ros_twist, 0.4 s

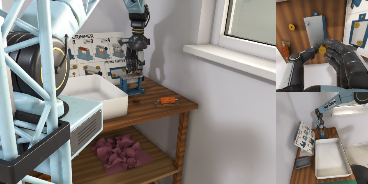R 893 60 122, 0 -1 -100, 74 68 -1, 23, tips 0 -23 176, 30 16 177, 0 23 178, -30 16 176. Camera -387 -409 522, 88 31 -36, 35 -94 4

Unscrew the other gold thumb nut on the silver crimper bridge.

twist: {linear: {x: 0.000, y: 0.000, z: 0.002}, angular: {x: 0.00, y: 0.00, z: 1.77}}
gripper: {position: 0.008}
thumb: {thumb_x: 0.000, thumb_y: -0.005, thumb_z: 0.003}
index: {index_x: 0.000, index_y: 0.002, index_z: 0.000}
middle: {middle_x: 0.000, middle_y: 0.000, middle_z: 0.000}
ring: {ring_x: 0.000, ring_y: 0.003, ring_z: 0.003}
